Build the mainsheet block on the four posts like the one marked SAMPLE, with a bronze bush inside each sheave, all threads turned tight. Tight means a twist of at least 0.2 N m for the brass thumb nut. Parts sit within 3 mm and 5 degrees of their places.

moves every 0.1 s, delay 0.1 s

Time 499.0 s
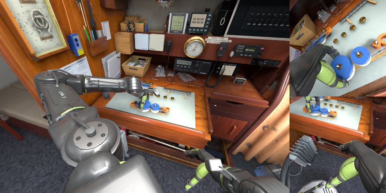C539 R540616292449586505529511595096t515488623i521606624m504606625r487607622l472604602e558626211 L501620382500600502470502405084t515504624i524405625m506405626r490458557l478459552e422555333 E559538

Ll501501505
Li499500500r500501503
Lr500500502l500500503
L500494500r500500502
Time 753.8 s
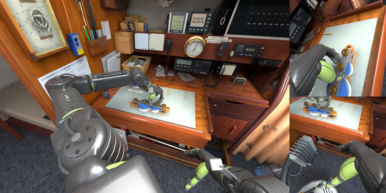C539 R540615292449586505529511595096t515488623i521606624m504606625r487607622l472604602e558626212 L517613377500600500417500444031t515476624i524430625m506430625r490459564l478460557e426562337 E559538

L501499499500460500500r500500502l500500502
L501499500500457500500t500495500i500504500m500505500r500501502l500501502
L501500499500453500500
L501500499500450500500t500495500i500504500m500506500
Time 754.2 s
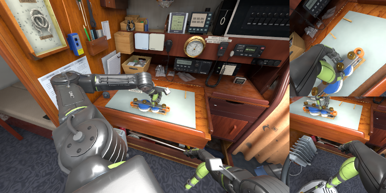C539 R540615292449586505529511595096t515488623i521606624m504606625r487607622l472604602e558626212 L518613377500600500464500407027t515474624i524432625m506432626r490460566l478461559e434559343 E559538

L501501500500453500500t500496500i500504500m500504500l501500500
L500500500500460501500t500501500i500499501m500501500
L500500499500477501500t501494498i499502499m500503498r500500499l501500499e523493509
Lt502487496i499504498m500506497r500500497l501500497
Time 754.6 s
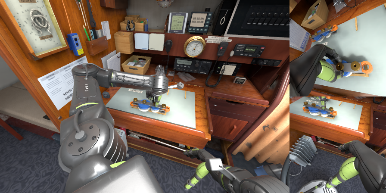C539 R540615292449586505529511595096t515488623i521606624m504606625r487607622l472604602e558626211 L518614377501600500525500403022t515472625i524435626m506436626r490460566l479461559e448555351 E559538

Lt501486496i499506498
Lt501490497i500503499m500504498r500500497
L500498499500503500500m500505499r500500497l501500497
L500499499500518500500
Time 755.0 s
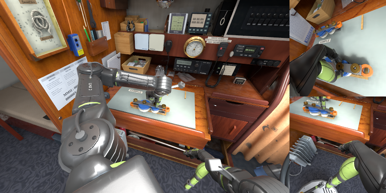C539 R540616292449586505529511595096t515488623i521606624m504606625r487607622l472604602e558626211 L518615377500600500527500404018t515469624i524436624m506437625r490460563l479461557e448555351 E559538

L500499500500534500500r500500497
L499498499500545500500m500505498r500499497l500500498e459513477
L500499499500549500500t500488497i499504500e460516474
L500499499500548500500t500486496i499505499m500506497r500499497l500499498
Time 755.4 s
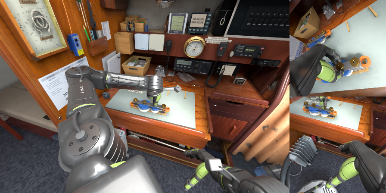C539 R540615292449586505529511595096t515488623i521606624m504606625r487607622l472604602e558626212 L518614377500600500475500403018t516470624i524436624m506437625r490460559l479461554e433559343 E559538

L501499499500544499500t500485496i499506499m499507497
L500499499500541500500i499506498r500499498e485508487
L501499499500538500500l500499499
L501499500500536499500t500486496r500499499
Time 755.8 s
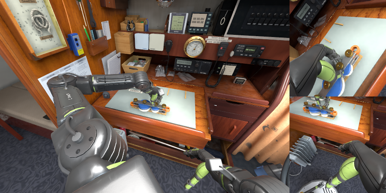C539 R540615292449586505529511595096t515488623i521606624m504606625r487607622l472604602e558626211 L518614377500600500423500437017t516469624i523436625m506437625r490459557l479460552e426562337 E559538

L501498500501534499500
L501498499501535500500t499488497i500505499m501505498r499499499l500499499
L501499499500537500500t499486496m500506498r499499499
L501499499500540500500t499488496m500505498
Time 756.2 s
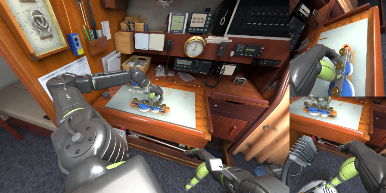C539 R540615292449586505529511595096t515488623i521606624m504606625r487607622l472604602e559626211 L518614377500600501401500483017t515469624i524436625m506437625r490458556l478459551e429561339 E559538

L501499499500544500500t499491497i499503499m500504498
L501499499500549500500t500489497i499504499m500505498r500499500
L501499498500553500500t500487496i499505498m500506497
L501499498501556500500t500486495i499506498m500507497
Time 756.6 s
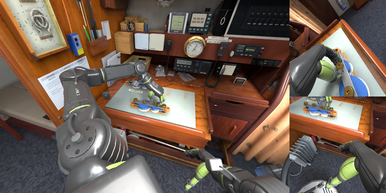C539 R540615292449586506529511595096t515488623i521606624m504606625r487607622l472604602e558626211 L518614377501600500412500548018t515469624i524436625m506437625r490457556l478458550e442556348 E559538

L502498498500557500500e554484520
L502498498500552500500t500485495i499507498m500508497
L501498498500537500500t500489497i499505499m500505498
L500497498500505501500t500497500i500501500m500501500
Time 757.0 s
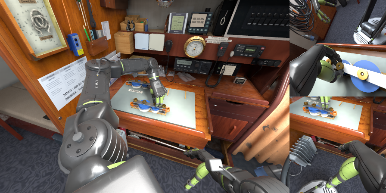C539 R540616291449586505529511595096t515488623i521606624m504606625r487607622l472604602e558626211 L518615377502600500470500595017t515469624i524436625m506438624r490457556l478458550e460552354 E559538

L500497498501474501500t500501500i500499500m500498500
L499497498501453500500t499503500i500497500m500496500
L498497498500445500500t500503500i500496500m500495500
L499497498500444500500
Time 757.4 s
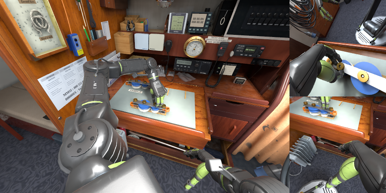C539 R540616291449586505529511595096t515488623i521606624m504606625r487607622l472604602e558626211 L518614377501600501434500575023t514472624i524434625m506435624r490457556l478458550e445555349 E559538

L500498498500446500500t500502500i500499500m500497500r500501501l500501501e457518475
L499499499500450500500t500502500i500499500r500500503l501503503
L499499499500455499500t500502500m500498500r500501505l500501504
L500498499500460499500i500499500r500503505l500501503e479508483
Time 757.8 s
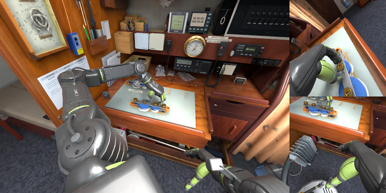C539 R540614291449586505529511595096t515488623i521606624m504606625r487607622l472604602e559626212 L518613377500600501400500507028t515475624i524432625m506431625r490457558l478460552e430560340 E559538

L501499498500463500500i500499500r500502505l501500506
L501499499500465500500t500501500r500501504
L500500499500465500500r500499503
L500499499500464500500r500500502l500500502
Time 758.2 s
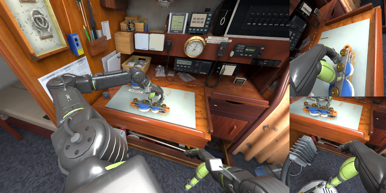C539 R540615292449586505529511595096t515488623i521606624m504606625r487607622l472604602e558626211 L518614377500600501411501455030t515476624i524431625m506430625r490460564l479461558e426562337 E559538

L500499499500463500500e505500504
L501499499500461500500
L501499500500457500500t500496500i500504500m500504500r500500501
L501500499500452500500
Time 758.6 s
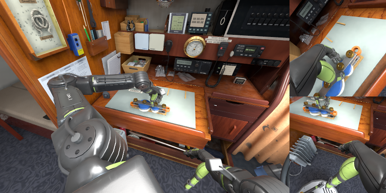C539 R540615292449586505529511595096t515488623i521606624m504606625r487607622l472604602e558626211 L518614377500600500448500414030t515476624i524431625m506430625r490460566l479461560e431560341 E559538

L501500499500450500500t500496500
L501501499500453500500t500496500i500504500m500504500
L500500500500464501500
L500500499500495501500t501497499i500501500m500501500r500500499l500500499
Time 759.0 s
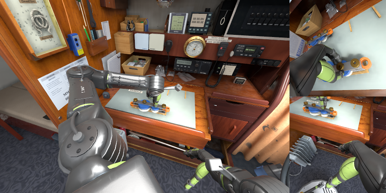C539 R540615292449586505529511595096t515488623i521606624m504606625r487607622l472604602e558626211 L518614377501600501514500401021t515471624i524435625m506435625r490460566l479461560e446556350 E559538

L500500499500525501500t502490497i499503499m500503498r500500497l500500497
L499499499499543500500t502484495i499505498m500506497l501500497
L499499499500549500500i499506498r500500497e459514474
L499498500501547500500i499507498m500506498r500500497l501499497
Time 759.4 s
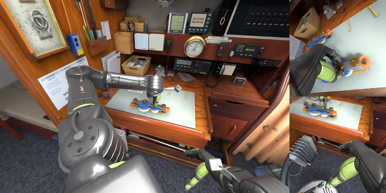C539 R540615292449586505529511595096t515488623i521606624m504606625r487607622l472604602e558626211 L518614377500600500476500403018t517469623i524436625m506437624r490460563l479461557e433559343 E559538

L500498500500544499500t499486496
L500498500500540499500t498487496r500500497e484507486
L501498500500537499500r500500497l500500498
L501498500500535499500
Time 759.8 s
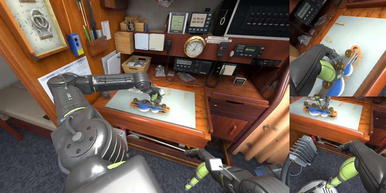C539 R540615292449586506529511595096t515488623i521606624m504606625r487607622l472604602e558626211 L517615377500600500424500435017t516468624i524436625m506436624r490460560l479460555e426562337 E559538

L501498500500534499500r500499497l500500498
L501498500501534500500e506501505
L501498499501536500500
L501498499500538500500r500499499l500499499
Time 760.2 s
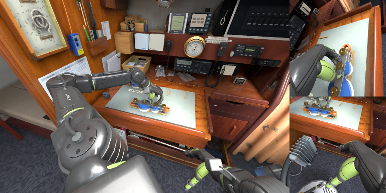C539 R540615292449586505529511595096t515488623i521606624m504606625r487607622l472604602e558626211 L518614377500600501402500480017t516469624i524436625m506437624r490459557l479460552e428561339 E559538

L501498499500541500500
L501498499500546500500
L502498499500550500500t498487496r499499499l500499499
L502498499500554500500
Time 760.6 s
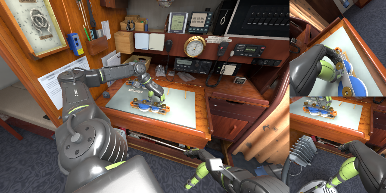C539 R540615291449586505529511595096t515488623i521606624m504606625r487607622l472604602e559626211 L518614377500600500409500542017t516469624i524436625m506436624r490458557l478459551e440557347 E559538

L501498498500555499500e552483521
L501498498500550499500
L501498498500541500500
L500499497500524501500
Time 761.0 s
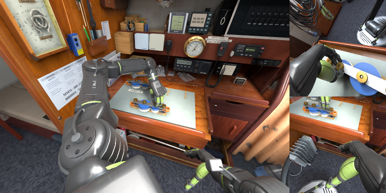C539 R540615291449586505529511595096t515488623i521606624m504606625r487607622l472604602e558626211 L518615377501600500462500592017t517469624i524436625m506438624r490458556l478458551e459552354 E559538

L500498497t495486496m500504499r500499500
L499498498500500500500
hold
hold
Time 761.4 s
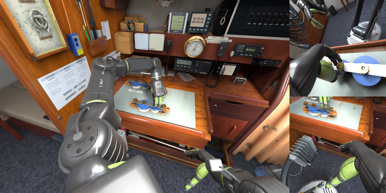C539 R540615291449586505529511595096t515488623i521606624m504606625r487607622l472604602e558626211 L518615377501600499473501596017t517469624i523436625m506438624r490457556l478458551e461552354 E559538

hold
hold
L499497498501499500500t494487495m500503498
L499496497501496500500t497494498i500503499m500501499
L499496497501483500500t500501500i500499500m500499500
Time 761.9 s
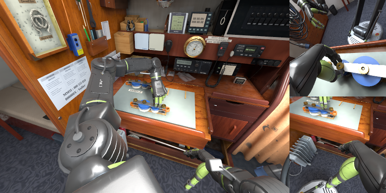C539 R540615291449586505529511595096t515488623i521606624m504606625r487607622l472604602e558626211 L518614377501600500471500596017t517469624i523436625m506438624r490457556l478458551e459552354 E559538

L499495497500469500500t501502500i500497500m500498500
L499496498500456500500t501504500i500495500m500496500
L499498498500448500500m500496500
L499499499500446500500i500498500
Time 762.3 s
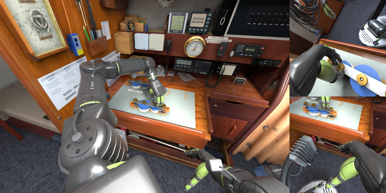C539 R540615291449586505529511595096t515488623i521606624m504606625r487607622l472604602e558626211 L518614377500600501422500562026t517474624i524432625m506434624r490457556l478458551e443556348 E559538

L499499499500449500500t499502500m500497500r500502503l500501503
L500499499500454500500i500499500r500501503e470514479
L501498499500458499500m500498500r500502507l501502506
L501498499500461499500m500499501r500500504l501501503
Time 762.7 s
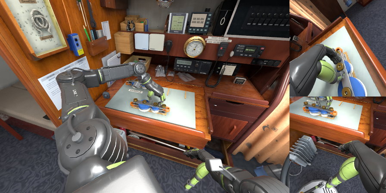C539 R540615292449586505529511595096t515488623i521606624m504606625r487607622l472604602e558626211 L518613377500600501400500505029t516475624i524431625m506431624r490458559l478459553e430561340 E559538

L500499498500463500500t499501501r500500504l500500503
L500499499500465500500t499501500r500500502l500500502
L500500499500466500500r500500502
L500500499500465500500r500500502e502500501
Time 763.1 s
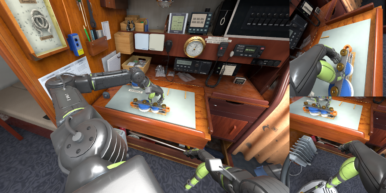C539 R540615292449586505529511595096t515488623i521606624m504606625r487607622l472604602e558626211 L518613377500600501412501453031t515476624i524431625m506430625r490459564l478460557e426561337 E559538

L501499499500464500500l501500501
L501498500500461500500r500501501
L501499500500458500500r500501501
L501499500500454500500l500501501
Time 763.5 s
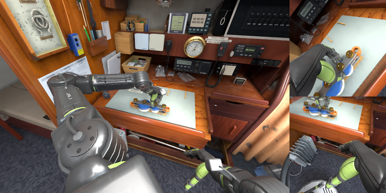C539 R540615292449586505529511595096t515488623i521606624m504606625r487607622l472604602e558626211 L517613377500600500449500414031t515476624i524431625m506430625r490459565l479460559e431559341 E559538

L501500499501452500500
L501500499501454500500
L501501500501460500500t500496500i500503500m500505500
L500502499501476501500
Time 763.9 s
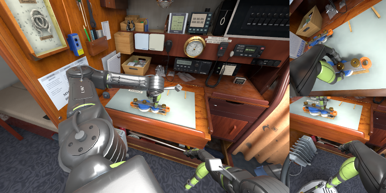C539 R540615292449586505529511595096t515488623i521606624m504606625r487607622l472604602e558626211 L518614377501600501514501401031t515476624i524431625m506431625r490460566l478461559e446556350 E559538

L500502499i500503501m500505500
Lt500496501i500503501m500504500
L499499499499502500500t500497500i500504500
Lt499500500i500502500m500501500
